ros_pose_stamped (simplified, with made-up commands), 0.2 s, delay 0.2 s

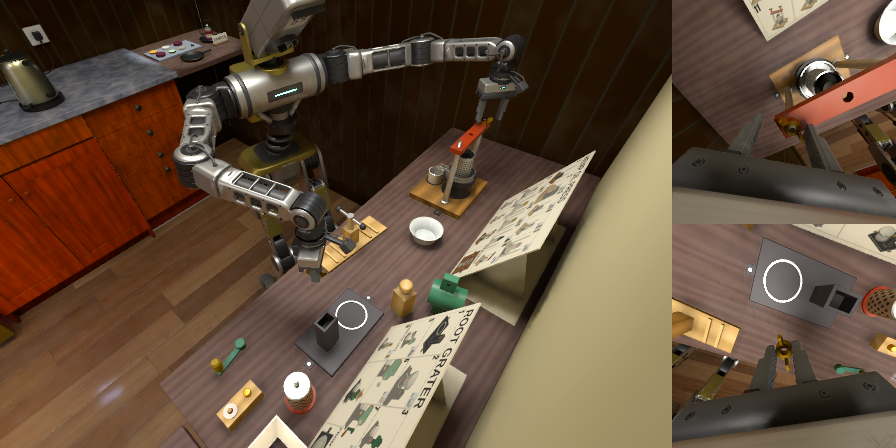R 576 -201 170, 0 0 -100, 74 -67 0, 22. L 448 550 278, 0 1 -100, -45 -89 -1, 58. Base. Camera 1023 -418 846, -59 37 -72, 56 83 -4
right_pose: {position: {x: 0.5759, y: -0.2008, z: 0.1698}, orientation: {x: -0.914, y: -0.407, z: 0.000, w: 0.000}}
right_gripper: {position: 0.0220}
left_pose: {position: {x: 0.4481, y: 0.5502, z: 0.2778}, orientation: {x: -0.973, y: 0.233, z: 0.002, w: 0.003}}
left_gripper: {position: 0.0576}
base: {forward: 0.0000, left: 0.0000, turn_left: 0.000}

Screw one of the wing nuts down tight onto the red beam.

right_pose: {position: {x: 0.5758, y: -0.2009, z: 0.1698}, orientation: {x: -0.914, y: -0.407, z: 0.000, w: 0.000}}
right_gripper: {position: 0.0141}
left_pose: {position: {x: 0.4327, y: 0.5944, z: 0.2768}, orientation: {x: -0.990, y: 0.144, z: 0.003, w: -0.002}}
left_gripper: {position: 0.0578}
base: {forward: 0.0000, left: -0.0001, turn_left: 0.000}
